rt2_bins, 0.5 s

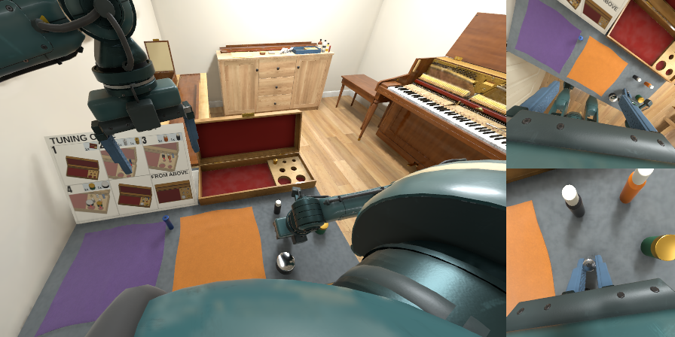R 296 -280 33, 27 -9 -96, -31 -95 1, 18. L 416 -28 371, 0 0 -100, 0 -100 0, 110. Base. Camera 101 -41 594, 63 -36 -69, -50 -87 0

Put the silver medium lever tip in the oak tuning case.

0 131 127 160 130 137 127 228 128 128 128 128 128 128 0 128 128 128
